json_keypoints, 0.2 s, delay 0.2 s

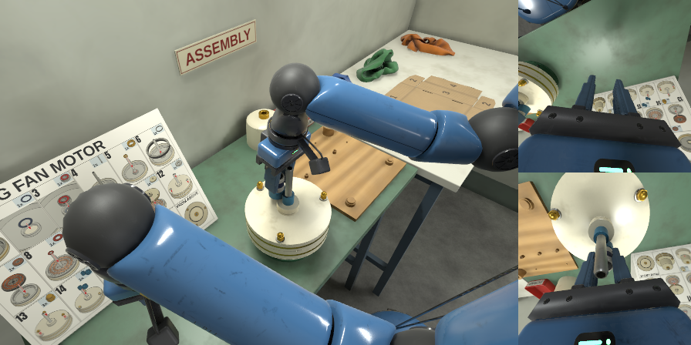R 482 48 163, 13 0 -99, 0 100 0, 28. L 440 340 176, 13 -7 -99, 50 87 0, 34. Base. Camera 199 372 618, 51 -49 -71, -72 -70 -3
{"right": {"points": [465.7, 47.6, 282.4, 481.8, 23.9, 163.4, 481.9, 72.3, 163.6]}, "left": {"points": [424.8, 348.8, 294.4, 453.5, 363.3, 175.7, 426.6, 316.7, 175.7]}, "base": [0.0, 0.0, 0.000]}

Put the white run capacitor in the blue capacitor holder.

{"right": {"points": [466.3, 47.0, 283.1, 482.4, 16.1, 164.1, 482.5, 78.5, 164.3]}, "left": {"points": [424.8, 348.7, 295.1, 453.5, 363.2, 176.4, 426.7, 316.6, 176.5]}, "base": [0.2, 0.1, 0.000]}
